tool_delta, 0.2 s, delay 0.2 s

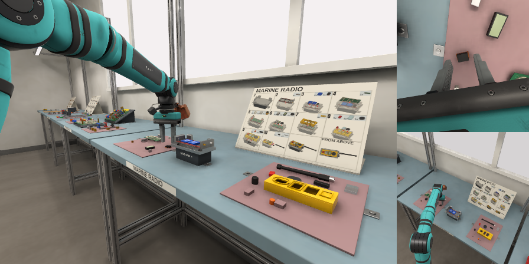R -135 180 782, 0 100 0, -94 0 35, 40. Camera 216, 0 18 98, 100 1 0

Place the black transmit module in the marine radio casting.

R500500521500500500493
